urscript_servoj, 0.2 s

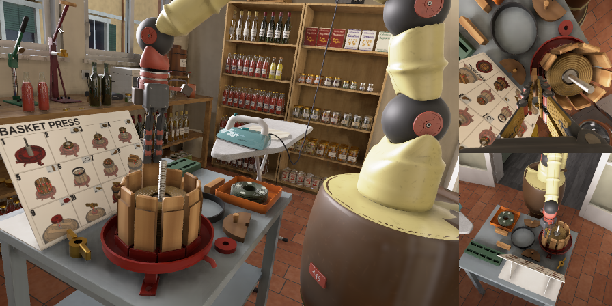R joints 27 14 30 85 0 50 -34, 559 -270 218, 0 0 -100, -12 99 0, 8. Torso joints 255. Base. Camera 644 467 460, -36 -89 -29, -93 34 11
servoj([0.4725, 0.2530, 0.5307, 1.4815, -0.0037, 0.8713, -0.5928])
rq_move(239)
set_torso([0.255])
set_base([0.000, 0.000, 0.0000])

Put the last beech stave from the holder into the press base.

servoj([0.4620, 0.2433, 0.5361, 1.4946, -0.0005, 0.8624, -0.5866])
rq_move(255)
set_base([0.000, 0.000, 0.0001])
